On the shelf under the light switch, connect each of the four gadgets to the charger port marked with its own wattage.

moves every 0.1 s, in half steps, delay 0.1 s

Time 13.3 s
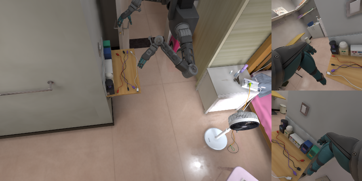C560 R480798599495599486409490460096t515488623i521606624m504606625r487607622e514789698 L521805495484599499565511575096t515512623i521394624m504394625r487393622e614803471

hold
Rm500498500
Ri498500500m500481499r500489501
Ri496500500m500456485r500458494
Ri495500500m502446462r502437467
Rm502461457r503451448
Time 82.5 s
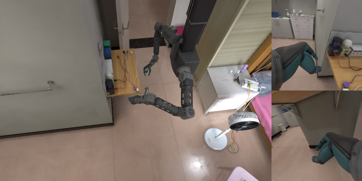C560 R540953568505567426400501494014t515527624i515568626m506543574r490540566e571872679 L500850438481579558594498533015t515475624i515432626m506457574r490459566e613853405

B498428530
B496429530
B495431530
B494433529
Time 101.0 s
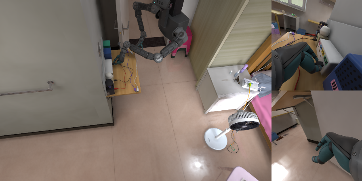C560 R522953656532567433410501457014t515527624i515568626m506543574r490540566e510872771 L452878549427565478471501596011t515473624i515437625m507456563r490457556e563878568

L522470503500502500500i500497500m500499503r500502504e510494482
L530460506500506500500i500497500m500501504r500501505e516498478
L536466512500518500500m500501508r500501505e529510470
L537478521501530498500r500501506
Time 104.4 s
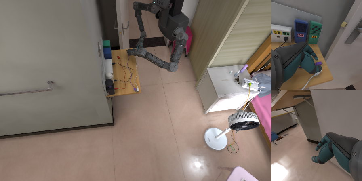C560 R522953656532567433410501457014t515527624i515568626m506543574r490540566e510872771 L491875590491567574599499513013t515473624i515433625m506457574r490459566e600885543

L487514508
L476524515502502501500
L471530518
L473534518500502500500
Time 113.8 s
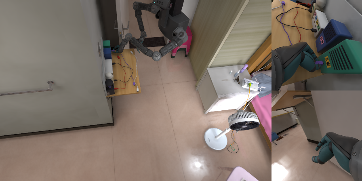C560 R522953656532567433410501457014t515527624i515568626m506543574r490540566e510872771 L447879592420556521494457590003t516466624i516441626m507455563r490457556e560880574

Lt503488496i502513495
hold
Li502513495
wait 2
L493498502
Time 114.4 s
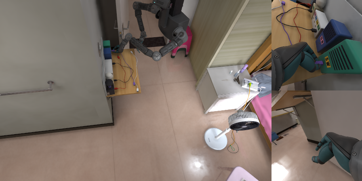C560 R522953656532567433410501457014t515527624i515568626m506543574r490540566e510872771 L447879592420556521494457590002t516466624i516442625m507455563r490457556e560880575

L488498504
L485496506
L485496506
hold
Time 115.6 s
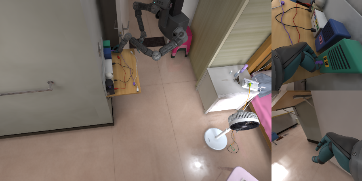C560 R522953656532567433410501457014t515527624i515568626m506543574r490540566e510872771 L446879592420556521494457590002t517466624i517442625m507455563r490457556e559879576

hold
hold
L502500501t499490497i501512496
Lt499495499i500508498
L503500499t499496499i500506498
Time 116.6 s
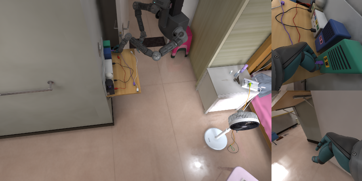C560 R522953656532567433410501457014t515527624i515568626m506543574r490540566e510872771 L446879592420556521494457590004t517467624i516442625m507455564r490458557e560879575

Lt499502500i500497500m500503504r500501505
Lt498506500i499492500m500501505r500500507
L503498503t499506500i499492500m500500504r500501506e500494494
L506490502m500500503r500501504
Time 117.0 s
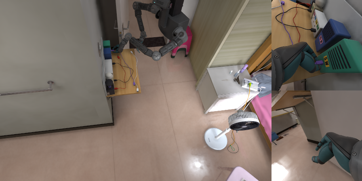C560 R522953656532567433410501457014t515527624i515568626m506543574r490540566e510872771 L446879592420556521494457590009t515471624i516437625m507457569r490458563e559879575

L511480499t500502500m500500502
L522468499499504502500m500500502
L531462496497508501500m499500502
L534468486493518502500m499500502
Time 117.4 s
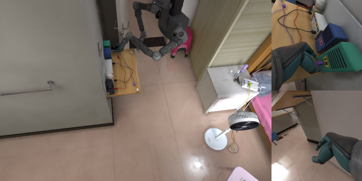C560 R522953656532567433410501457014t515527624i515568626m506543574r490540566e510872771 L449874593419555522496457590014t515474624i515432625m507457571r490460566e560878573

L533480477488528504500i500501500m500500502
L528494472485534506500m500499502
L525502470486536504500
L522506473486538504500e549508449
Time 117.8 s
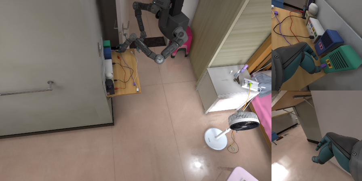C560 R522953656532567433410501457014t515527624i515568626m506543574r490540566e510872771 L456870588423555533515465593014t515474624i515433625m506457574r490460566e567880565

L520506473485536506500e551504449
L520506473485536506500
L518506472485536506500
L518508472486536504500
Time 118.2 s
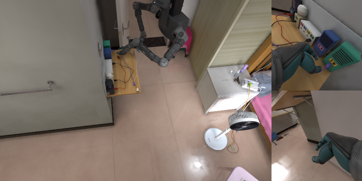C560 R522953656532567433410501457014t515527624i515568626m506543574r490540566e510872771 L460872583432557546539476589014t515474624i515433625m506456574r490460566e577882555

L518508472486536504500
L520506473486536504500
L520506473485536506500
L520506473485536506500
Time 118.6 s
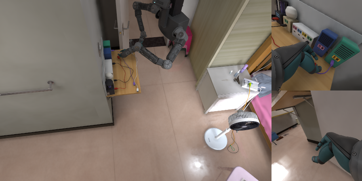C560 R522953656532567433410501457014t515527624i515568626m506543574r490540566e510872771 L464873578443560556561486578014t515474624i515433625m506456574r490460566e585881548

L517506474485536506500
L517506474486534504500
L516506476486532504500
L515504482488528504500
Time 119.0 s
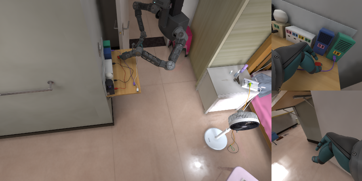C560 R522953656532567433410501457014t515527624i515568626m506543574r490540566e510872771 L469875573455564562579495561014t515474624i515433625m506456574r490460566e592880544

L511502485492522504500
hold
L501500496498504499500
hold
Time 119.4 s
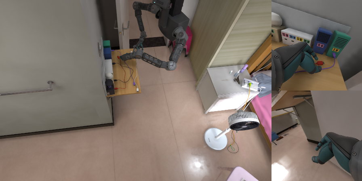C560 R522953656532567433410501457014t515527624i515568626m506543574r490540566e510872771 L471875571462566565586500551014t515474624i515433625m506456574r490460566e594878542

hold
hold
L491506503t500501500i500498500
L481514506500498500500
L469522511500496500500e480500510
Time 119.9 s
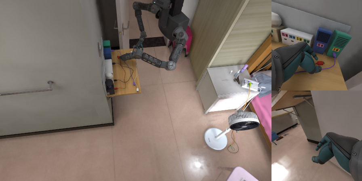C560 R522953656532567433410501457014t515527624i515568626m506543574r490540566e510872771 L470876571462567564586500551015t515474624i515432625m506456574r490460566e593878542

L460528512
L461532510500496500500
L466534508
L479530506
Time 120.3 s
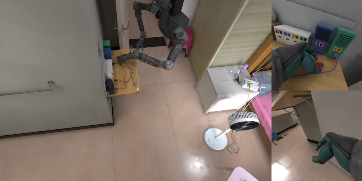C560 R522953656532567433410501457014t515527624i515568626m506543574r490540566e510872771 L462882573461567563585499553016t515475624i515431625m506456574r490460566e588879545

L491524503
L498518499
L500514500
L500508500
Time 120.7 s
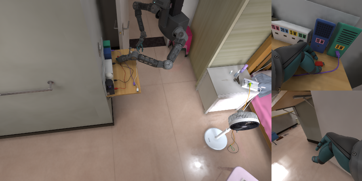C560 R522953656532567433410501457014t515527624i515568626m506543574r490540566e510872771 L460886574461567563585499553016t515475624i515431625m506456574r490460566e587881547

hold
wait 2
Lt499496500i499505500
hold
Lt499496500i500505500
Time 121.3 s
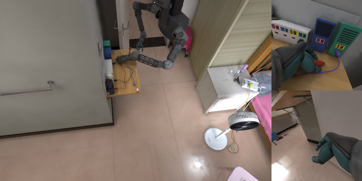C560 R522953656532567433410501457014t515527624i515568626m506543574r490540566e510872771 L460887574460567563585500553014t515473624i515433626m506456574r490460566e587881547

L502504501t500496500i501506500
Lt500496500i501506500
Lt499496500i500506500
Lt499499500i500503499
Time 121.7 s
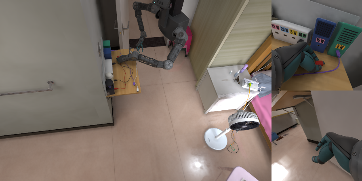C560 R522953656532567433410501457014t515527624i515568626m506543574r490540566e510872771 L460887574460567563585500553007t516470625i516438626m506456574r490460566e587881547

Lt500495498i501507497m500500499
Lt500490497i501510496m500500497r500500497
Lt500488496i502511496
Lm500500497r500500497
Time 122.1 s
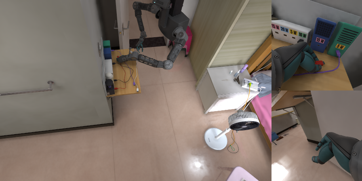C560 R522953656532567433410501457014t515527624i515568626m506543574r490540566e510872771 L460887574460567563585499553006t516470624i516440625m506456573r490460565e587881547

Lm500500497r500500497
Lt499490497i501510497m500500497
Lm500500497r500500497
hold
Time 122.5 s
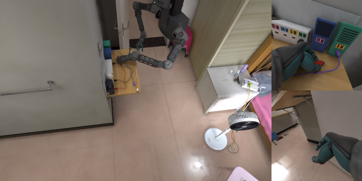C560 R522953656532567433410501457014t515527624i515568626m506543574r490540566e510872771 L460887574460567563585499553006t516469624i516440625m506456569r490459560e587881547

L500500500500498500500m500500497r500499497
L500492500500494500500
L502480501500490500500t500489497m500500497r500499498
L504468499500482500500t500492498i501507498m500500497r500499499
L506464496500472500500t500495499i500504499m500500498
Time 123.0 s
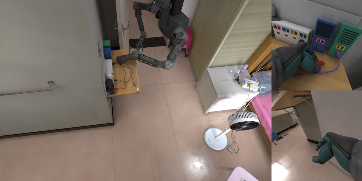C560 R522953656532567433410501457014t515527624i515568626m506543574r490540566e510872771 L460886574458567562583499556006t515469624i516440625m506456565r490458557e587881547

L507468492500466500500i501504499m500500501r500500501
L509474491500464500500m500500502r500500502
L509480491500462500500t501495499m500500502
L509484491500460500500
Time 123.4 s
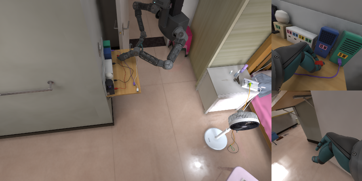C560 R522953656532567433410501457014t515527624i515568626m506543574r490540566e510872771 L461879572446567551568499573007t515469624i516440626m506456565r490458557e587881547

L508484490500460500500e489502507
L509484486500462500500
L508486482500462500500
L510488476500462500500
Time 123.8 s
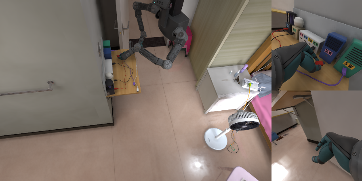C560 R522953657532567433410501457014t515527624i515568626m506543574r490540566e510872771 L463876569434567535546499589007t515469624i516439626m506456566r490458558e585882548

L509490467499460502500
L509492454500460500500
L508498437500462500500
L510502421500464500500e497490495
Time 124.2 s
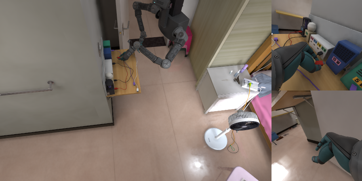C560 R522953656532567433410501457014t515527624i515568626m506543574r490540566e510872771 L464874561427566515520499598007t516469624i516439626m506456566r490458558e582882551

L508510406500468500500e506490489
L508512399500472500500e508490488
L503514404500476500500e504492493
L494514416500480500500e497490497
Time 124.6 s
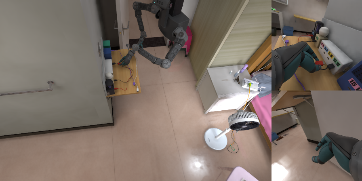C560 R522953656532567433410501457014t515527624i515568626m506543574r490540566e510872771 L466875543425566498497499600007t516469624i516439626m506456566r490458558e582880549

L479512442500488500500
L467508466500494500500
L468504487m500500501r500501501
L476502496500498500500t501495499
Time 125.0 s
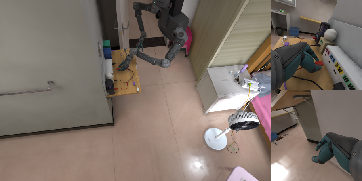C560 R522953656532567433410501457014t515527624i515568626m506543574r490540566e510872771 L462878529426567491487498599007t516469624i516439626m506456566r490458558e580878550

L487502500
hold
hold
hold
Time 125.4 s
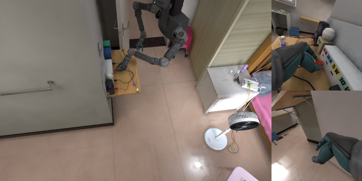C560 R522953656532567433410501457014t515527624i515568626m506543574r490540566e510872771 L459878529426567491486498599007t516469624i516439626m507456567r490459559e577877552

hold
L495496503497498501500
L492492504496496501500
L490494505496496501500
L489498501
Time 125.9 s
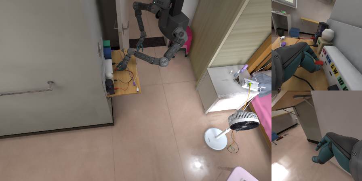C560 R522953656532567433410501457014t515527624i515568626m506543574r490540566e510872771 L458877529426566488484500599007t516469624i516439626m507456567r490459559e576877552

L493504496
L493504496
L495506496
L495504496
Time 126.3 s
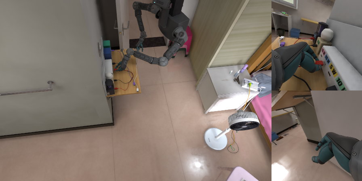C560 R522953656532567433410501457014t515527624i515568626m506543574r490540566e510872771 L457878529426566487484501599007t516469624i516439626m507456567r490459559e574876553

hold
hold
hold
L498502499
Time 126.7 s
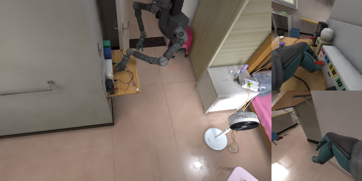C560 R522953656532567433410501457014t515527624i515568626m506543574r490540566e510872771 L456878528426566487484501599007t516469624i516439626m507456567r490459559e574876554

L496504499
hold
hold
hold
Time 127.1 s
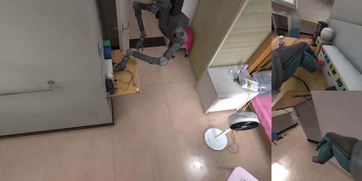C560 R522953656532567433410501457014t515527624i515568626m506543574r490540566e510872771 L456879528426566487484501599007t516469624i516439626m507456567r490459559e574876554

L496500499
L494500498
L494500500
hold
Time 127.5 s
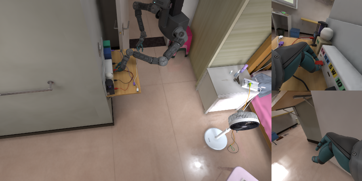C560 R522953656532567433410501457014t515527624i515568626m506543574r490540566e510872771 L455879528426566487484501599007t516469624i516440626m507456567r490459559e573876554

Lt501493498i500506498
Lt502492498i501508498m500500499r500499499
Lt502490497i501510497m500500498r500499498
Lt502487497i502513496m500500497r500499498
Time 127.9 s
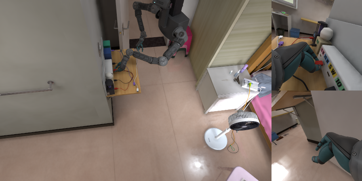C560 R522953656532567433410501457014t515527624i515568626m506543574r490540566e510872771 L455879528426566487484501599006t516469624i516440626m507456566r490458559e573876554

Lt502487496i502514495m500499498r500499498
Lm500499498
Lt502487496
hold
hold
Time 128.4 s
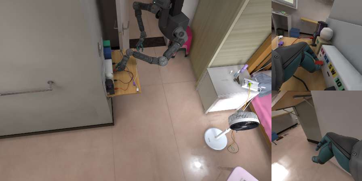C560 R522953656532567433410501457014t515527624i515568626m506543574r490540566e510872771 L455879528426566487484501599006t516469624i516440625m507455563r490457556e573876554

L494498500
L489498501
L487498500
L485498501
hold
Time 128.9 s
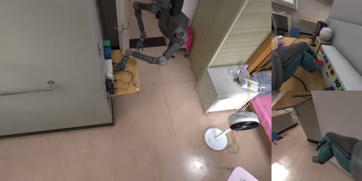C560 R523953656532567433410501457014t515527624i515568626m506543574r490540566e510872771 L454879528426566487484501599006t515469624i516440625m507455563r490457556e572875555

hold
hold
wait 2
L498500499
L503500499
